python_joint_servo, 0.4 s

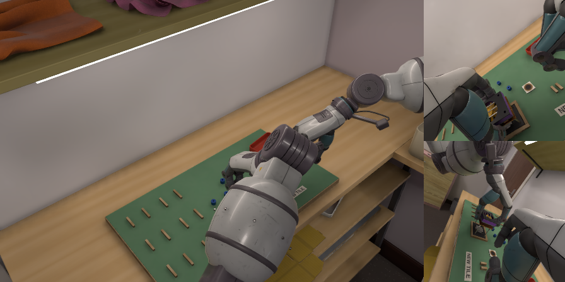R joints 65 67 -65 114 108 -33 -48, 589 -173 97, 11 32 -94, 33 88 34, 11, tips 24 36 133, 26 80 136, 8 54 93. L joints 57 25 -56 121 12 -102 58, 603 -1 85, 0 7 -100, -100 0 0, 49, tips 22 -23 154, 33 -92 154, 10 -93 155. Torso joints 502. Base. Camera 135 471 799, 61 -48 -63, -64 -77 -3
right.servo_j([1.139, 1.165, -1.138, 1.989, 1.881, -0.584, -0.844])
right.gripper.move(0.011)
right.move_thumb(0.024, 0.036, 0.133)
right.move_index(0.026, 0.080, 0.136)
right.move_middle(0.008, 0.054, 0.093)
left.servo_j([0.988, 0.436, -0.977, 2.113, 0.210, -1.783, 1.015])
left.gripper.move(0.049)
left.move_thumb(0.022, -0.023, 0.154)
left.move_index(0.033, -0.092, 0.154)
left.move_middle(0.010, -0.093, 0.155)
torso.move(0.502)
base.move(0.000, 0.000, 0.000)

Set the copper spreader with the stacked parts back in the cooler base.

right.move_index(0.026, 0.080, 0.135)
left.servo_j([0.983, 0.441, -0.980, 2.115, 0.201, -1.769, 1.013])
left.gripper.move(0.034)
left.move_thumb(0.023, -0.035, 0.152)
left.move_index(0.032, -0.085, 0.154)
left.move_middle(0.010, -0.089, 0.154)
